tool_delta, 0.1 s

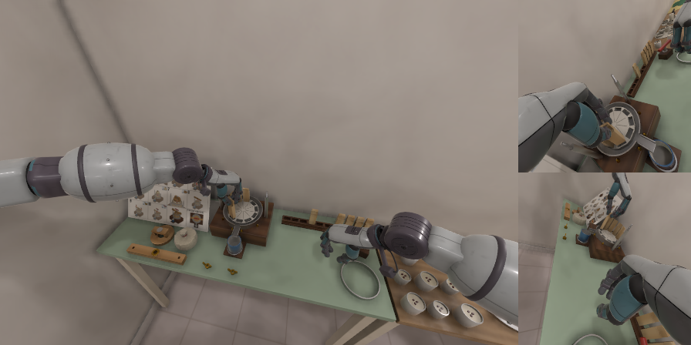R 258 612 324, 0 100 1, -71 0 70, 20, tips 21 38 153, 34 78 155, 9 78 155. L -110 540 509, 3 100 2, -74 3 -67, 2, tips 21 -47 153, 33 -70 154, 9 -70 154. Base. Head 6 38. Camera 744, 0 62 79, 100 0 0

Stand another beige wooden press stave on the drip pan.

R500500500500500500499t500500500i500500500m500500500 L499501500500500500498t502481493i498510496m499510495 B500500500
